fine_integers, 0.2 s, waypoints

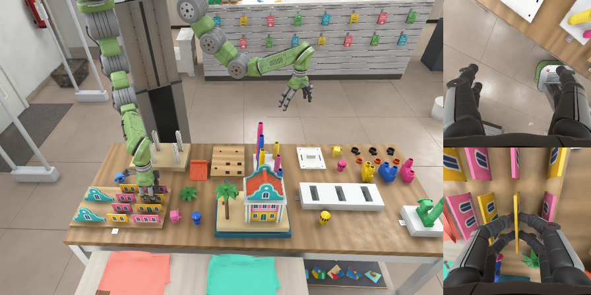R 564 -246 57, 11 -5 -99, -86 49 -12, 0, tips 18 -7 147, 18 7 146, -18 7 146, -18 -7 146. L 464 538 202, 0 0 -100, 0 -100 0, 126, tips 18 74 147, 18 -74 147, -18 -74 147, -18 74 147. Base. Camera 1361 -267 986, -67 30 -68, 44 90 -4
56434,-24646,5717,-15500,26500,-1557,0,1849,-691,14661,1842,745,14630,-1842,731,14625,-1842,-729,14591,46388,53780,20179,31411,-7,-10,12610,1842,7401,14657,1842,-7408,14653,-1842,-7408,14653,-1842,7409,14653,0,0,0

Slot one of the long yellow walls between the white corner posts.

56509,-24666,6802,-15486,26494,-1576,0,1849,1085,13723,1842,-1742,13297,-1842,-1694,13266,-1842,1510,13342,46390,53775,20186,31401,-7,-5,12610,1842,7402,14656,1842,-7410,14652,-1842,-7410,14652,-1842,7410,14652,-1,-3,-2
